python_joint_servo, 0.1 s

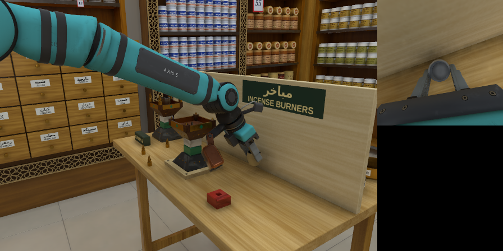R joints 10 9 105 -11 35 -160, 820 -162 68, 49 -20 -85, -38 -92 0, 43. Camera 110 -587 395, 68 68 -27, 70 -72 -3
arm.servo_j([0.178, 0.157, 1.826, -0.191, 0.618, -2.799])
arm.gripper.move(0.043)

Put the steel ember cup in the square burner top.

arm.servo_j([0.178, 0.143, 1.825, -0.182, 0.624, -2.820])
arm.gripper.move(0.033)
